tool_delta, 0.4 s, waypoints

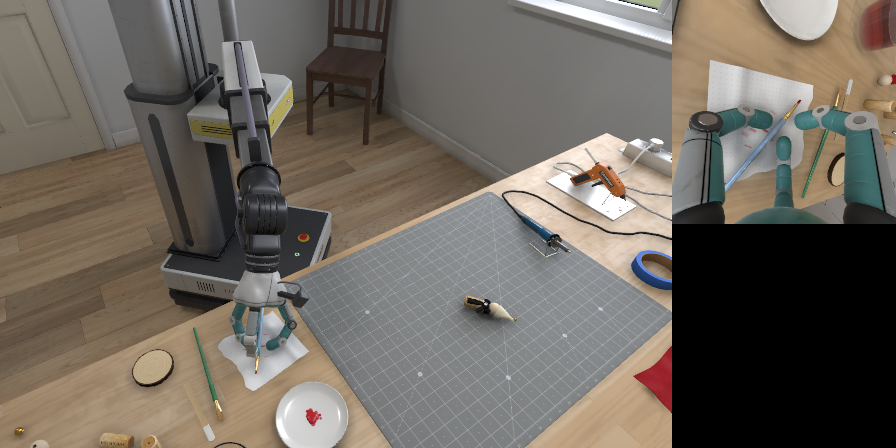R -129 673 416, -5 81 -58, -90 -29 -33, 28, tips 0 -22 133, 18 11 132, -19 11 133. Camera 1437, 1 66 75, 100 -2 0

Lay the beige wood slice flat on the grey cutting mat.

R527516456t500500500i500500500m500500500
